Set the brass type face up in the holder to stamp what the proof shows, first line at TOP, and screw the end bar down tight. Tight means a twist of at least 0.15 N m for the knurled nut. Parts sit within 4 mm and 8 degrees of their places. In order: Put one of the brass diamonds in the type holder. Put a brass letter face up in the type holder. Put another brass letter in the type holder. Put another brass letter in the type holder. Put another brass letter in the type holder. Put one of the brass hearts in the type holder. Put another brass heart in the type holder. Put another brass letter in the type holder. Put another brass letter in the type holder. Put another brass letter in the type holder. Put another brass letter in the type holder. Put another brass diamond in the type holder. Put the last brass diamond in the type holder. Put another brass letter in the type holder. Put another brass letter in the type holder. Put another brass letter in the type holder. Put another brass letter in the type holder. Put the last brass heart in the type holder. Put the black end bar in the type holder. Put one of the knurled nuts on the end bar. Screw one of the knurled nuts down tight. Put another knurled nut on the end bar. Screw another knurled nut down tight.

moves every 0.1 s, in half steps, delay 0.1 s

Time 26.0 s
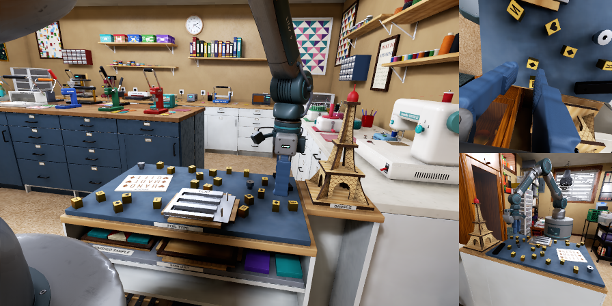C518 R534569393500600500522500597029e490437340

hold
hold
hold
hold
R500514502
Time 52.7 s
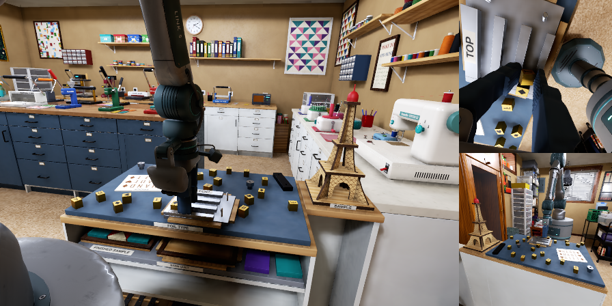C518 R475577378501600505484505401021e461424339

hold
R500498498500500500497
hold
R500498498500500500497
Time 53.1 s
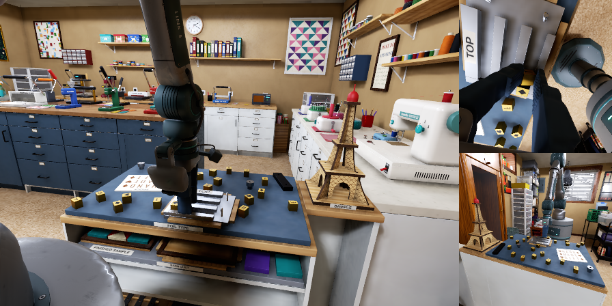C518 R475577378501600505484505401020e461424339

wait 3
R500496498
R500492498
R500482498
R500478498
R500484498
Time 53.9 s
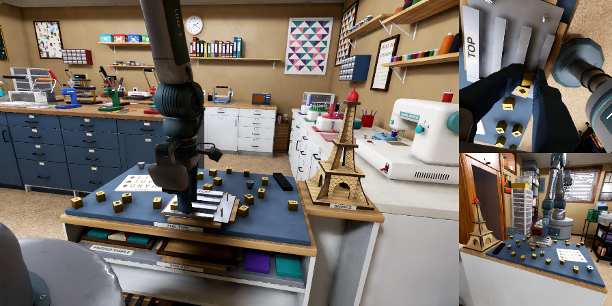C518 R475575378501600505484505401020e461423338

hold
hold
hold
R500480498
